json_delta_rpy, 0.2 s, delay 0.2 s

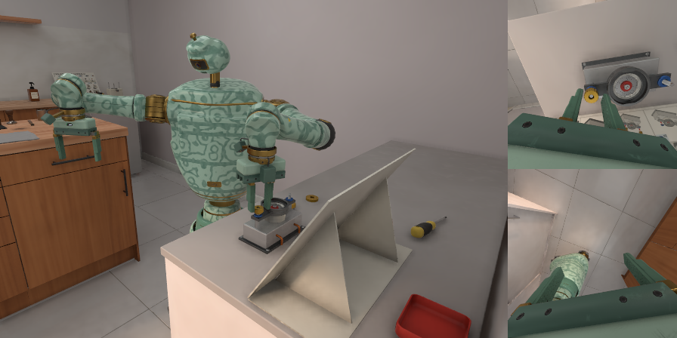R 431 -372 153, 0 0 -100, 0 -100 0, 110. L 615 222 111, 0 -1 -100, -53 85 -1, 34. Base. Camera 1318 274 447, -94 -9 -32, -10 99 2

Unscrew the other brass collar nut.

{"left": {"position": {"x": 0.1, "y": -0.3, "z": -0.5}, "rotation": {"roll": -0.2, "pitch": -0.3, "yaw": -25.8}}}
